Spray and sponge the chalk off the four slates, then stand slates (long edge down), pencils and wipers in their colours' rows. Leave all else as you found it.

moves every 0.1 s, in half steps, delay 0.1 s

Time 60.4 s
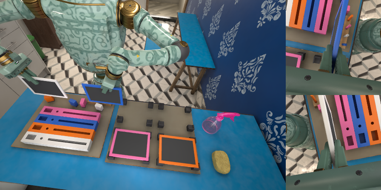C552 R376624363542591494488499401008e297580411 L457624353458591504511500599008e544583383

R500508427501498503500 L478506489
R502512408501498503500 L455514475
R503514400 L430522463501500498500
R501514398499500502500 L413526455
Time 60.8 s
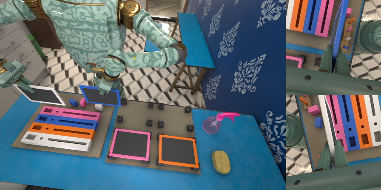C552 R377625348541591497490501401008e304582401 L452625351458591505511500599008e540585379

R501512398 L405530450
R503512398499502504500 L405530450498498499500
R505512399 L406530451
R505512407 L412528455498500499500
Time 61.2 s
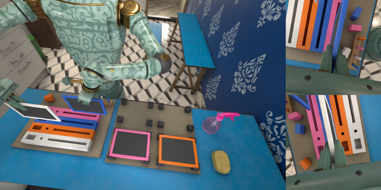C552 R378629323539592498490502401008e321583385 L430633338460592505511499599008e515591364

R504508428496500501500 L427522464498500499500
R503506453 L449512475
R501502477 L476504490
L494500498
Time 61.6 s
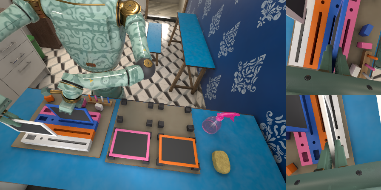C552 R379631309539592496490500401008e331583378 L417637331461592505511499599008e503593361

hold
L500498500
hold
L499506502
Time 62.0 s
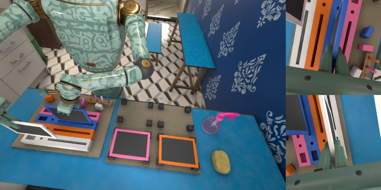C552 R379631309539592496489500401008e331583379 L416637331460592505511500599008e503593361

L501512503500498500500
L499514502
L499512502
L497510501
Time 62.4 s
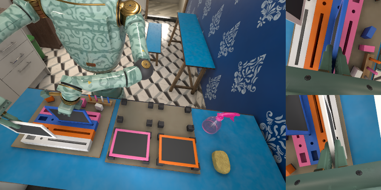C552 R379631309539592496489500401008e331583379 L416640331460592504510500599008e503595361

L495506503
L496504501
L499504502499500502500
L504506501500500506500
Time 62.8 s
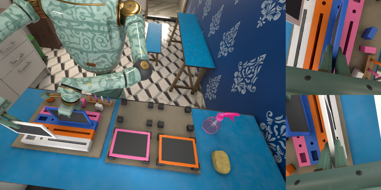C552 R379631309539592496489500401008e331583379 L415642331461592504510500599008e502595361

L506508502500500506500
L506510502501500504500
L504510499501500503500
L504504499
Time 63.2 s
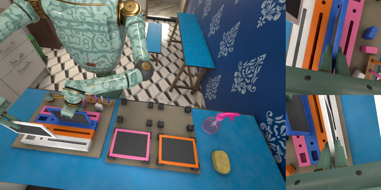C552 R379631309539592496489500401008e331583379 L417644331457590505510500599008e504598363

hold
hold
hold
hold
L499506502499500502500
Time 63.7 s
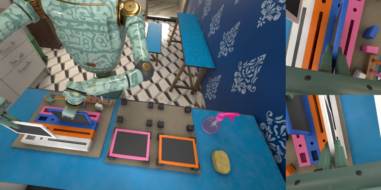C552 R379631309539592496489500401008e331583379 L417645331457590505510499599008e504598363

L499514502
L502516501
L499514502500500500524
L499508502
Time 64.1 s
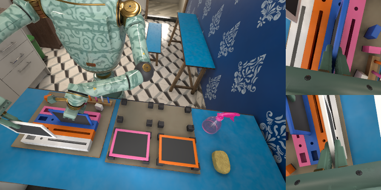C552 R379631309539592496489500401008e331583379 L417648331456590505510500599010e504600364

hold
hold
R504498499 L502496501
R522500497499500502500 L511480499
R546504494 L520460498
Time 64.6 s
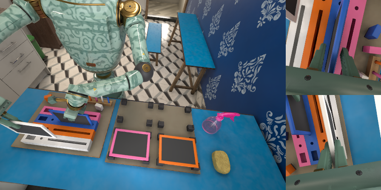C552 R379631309539592496489500401008e331583378 L417648331456590505510500599032e504600364

R573510490 L532436498
R592516488 L542422499
R599518488 L561428507
R594518488 L575444520501502498500
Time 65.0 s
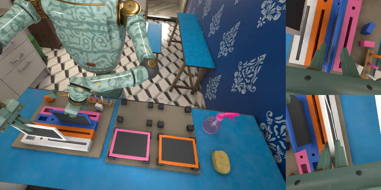C552 R394634307538592496490500401008e342584374 L423636330456590504510500599032e511594363

R576514491 L585460529
R552508496 L590470533
R526502498498502499500 L591478536501500498500
L593484538
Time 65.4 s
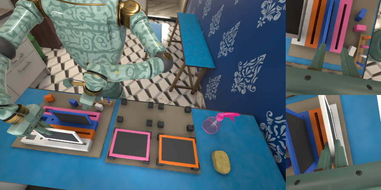C552 R411637305538592496489500401008e356585371 L443626337457590504510500599032e531587372

L592490540501502498500
R499498502 L592492542501502498540
L592494542503502499540
L584496540503502499540
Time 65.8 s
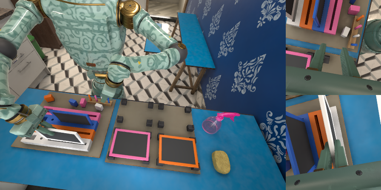C552 R411637305538592495489499401008e356585371 L460624344458591504511501599037e543583382

L566498530500502500540
L544500520500500500534
L522500511
hold
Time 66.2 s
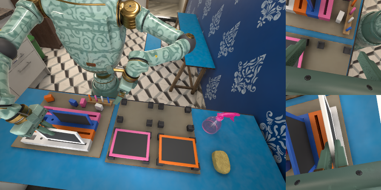C552 R411637305538592495489499401008e356585371 L475624351458591504511501599110e554579395

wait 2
L499498502
hold
R499496502
hold
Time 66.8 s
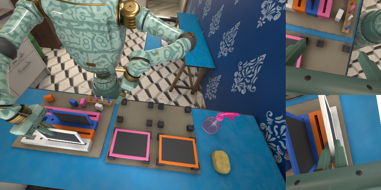C552 R411637305538592495489499401008e356585371 L475624351458591504511500599110e554579395

hold
hold
R499506502
R499512502500498500500
R501514503
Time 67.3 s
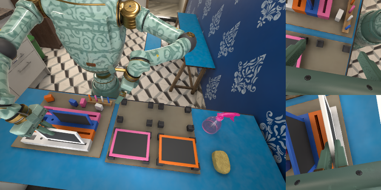C552 R411638305538592495489499401008e356586371 L475624351458591504511500599110e554579395

R502512501
R504508499
R506506500
R504504501501500498500
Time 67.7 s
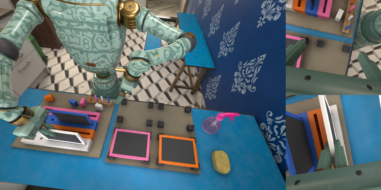C552 R411641305538592495490499401008e357587371 L475624351458591504511500599110e554579395

R499506502
R497506501499500496500
R496508501498500493500
R495508503
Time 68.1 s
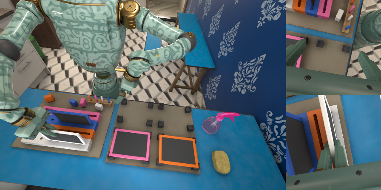C552 R411643305540592495490500401008e356589372 L475624351458591504511500599110e554579395

R495508503499500496500
R496506501
R497502501
hold
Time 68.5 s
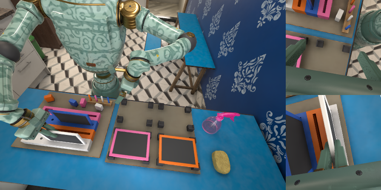C552 R411644305542590495490500401008e356590373 L475624351458591504511500599110e554579395

hold
hold
R500506500e501496498
R500514500
R499514502
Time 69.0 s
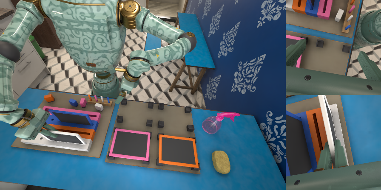C552 R411646305542591495490499401008e356590372 L475624351458591504511500599110e554579395

R499514502500500500524
hold
hold
hold
